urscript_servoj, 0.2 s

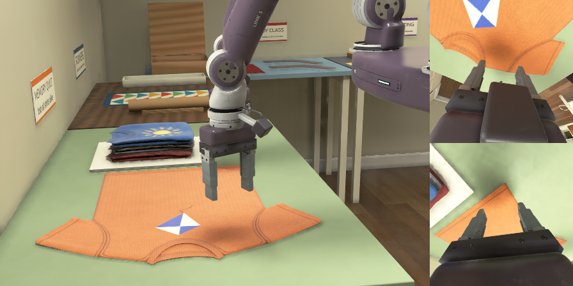R joints 1 33 38 89 0 21 -67, 434 -198 96, -1 0 -100, -91 42 1, 69. L joints -1 51 13 90 0 27 -64, 493 182 99, -1 0 -100, -91 -41 1, 69. Torso joints 805. Base. Camera 620 1111 456, -11 -96 -27, -99 12 -3
servoj([0.0243, 0.5689, 0.6665, 1.5454, -0.0027, 0.3704, -1.1636]) # right
rq_move(68) # right
servoj([-0.0173, 0.8820, 0.2194, 1.5748, -0.0036, 0.4704, -1.1225]) # left
rq_move(68) # left
set_torso([0.805])
set_base([0.000, 0.000, 0.0000])

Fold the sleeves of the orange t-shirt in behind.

servoj([0.0348, 0.6465, 0.6517, 1.4720, 0.0094, 0.3754, -1.3163]) # right
servoj([0.0074, 0.9162, 0.2334, 1.5603, -0.0069, 0.4374, -1.2751]) # left
set_base([0.000, 0.000, -0.0003])
